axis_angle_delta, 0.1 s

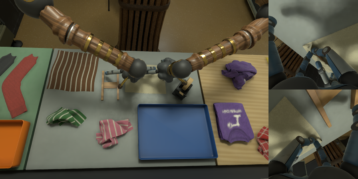R 458 -91 32, -46 -6 -89, -88 -13 46, 0, tips 0 -4 175, 143 0 159, 0 15 179, -143 1 159. L 450 101 29, -46 -6 -88, 88 13 -47, 0, tips 0 5 176, 139 0 161, 0 -14 179, -144 1 159. Base. Camera 890 -125 800, -37 7 -93, 1 100 7

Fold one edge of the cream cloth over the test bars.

right position: 0.1 0.0 -0.3; rotation: -0.70 0.35 -0.62 0.4; thumb: 0.0 0.2 -0.1; index: 0.0 0.0 0.0; middle: 0.0 -0.4 -0.2; ring: 0.1 0.0 0.0
left position: 0.0 0.0 -0.2; rotation: -0.68 -0.18 -0.71 0.7; thumb: 0.0 -0.2 -0.1; index: 0.1 0.0 -0.1; middle: 0.0 0.5 -0.3; ring: -0.2 -0.1 -0.2
base: 0.0 0.0 0.0
